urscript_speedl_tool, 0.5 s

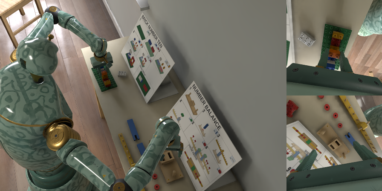R 72 1209 588, 0 100 0, -100 0 9, 110. L -245 1301 1131, 0 100 1, -92 0 -39, 31. Base. Camera 1374, -2 80 60, 100 2 0

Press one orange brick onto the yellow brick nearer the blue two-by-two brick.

speedl(in_tool([0.000, 0.000, 0.000, 0.00, 0.00, 0.00]), a=5) # right
rq_move(0) # right
speedl(in_tool([0.000, 0.001, 0.013, 0.00, 0.00, 0.00]), a=5) # left
rq_move(207) # left
set_base([0.000, 0.000, 0.000])
